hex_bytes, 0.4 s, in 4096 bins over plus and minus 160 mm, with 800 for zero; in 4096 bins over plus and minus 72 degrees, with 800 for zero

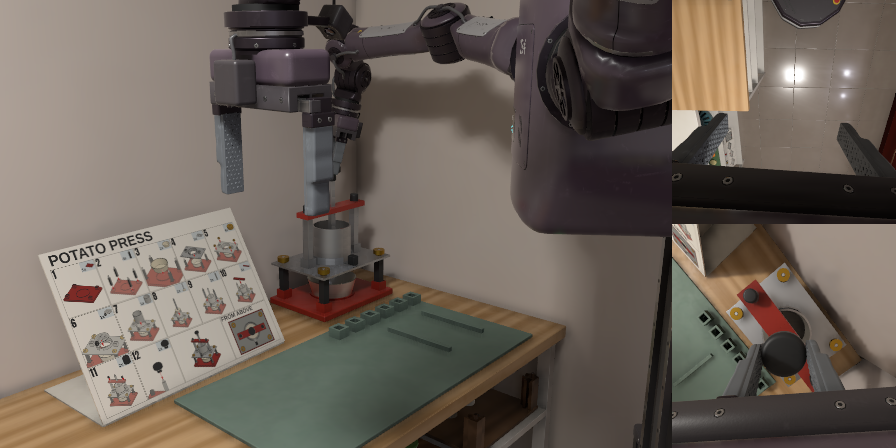R -13 292 1586, -24 97 -6, -24 0 97, 43. L -58 133 613, 0 100 0, 68 0 -73, 110. Base. Camera 615, 0 26 97, 100 1 0

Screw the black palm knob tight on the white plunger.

7F17F180A6EF7FEC38A2C8088097FC800800800000800800800
